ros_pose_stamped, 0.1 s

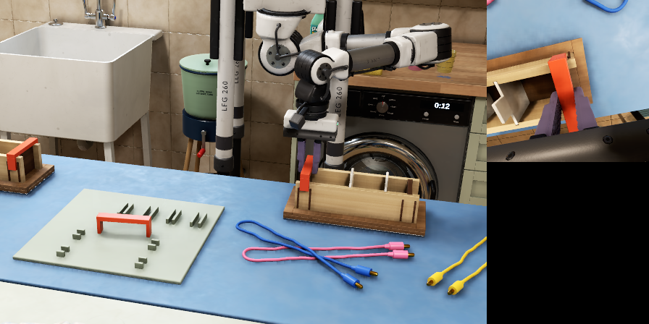R 553 80 104, 0 0 -100, -13 -99 0, 19. Base. Camera 1984 64 721, -92 -8 -39, -10 99 2
pose: {position: {x: 0.5535, y: 0.0804, z: 0.1042}, orientation: {x: -0.998, y: 0.064, z: -0.001, w: 0.001}}
gripper: {position: 0.0189}
base: {forward: 0.0000, left: 0.0000, turn_left: 0.000}

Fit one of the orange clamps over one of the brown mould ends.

pose: {position: {x: 0.5535, y: 0.0804, z: 0.0991}, orientation: {x: -0.998, y: 0.064, z: -0.001, w: 0.002}}
gripper: {position: 0.0000}
base: {forward: -0.0001, left: 0.0002, turn_left: 0.000}
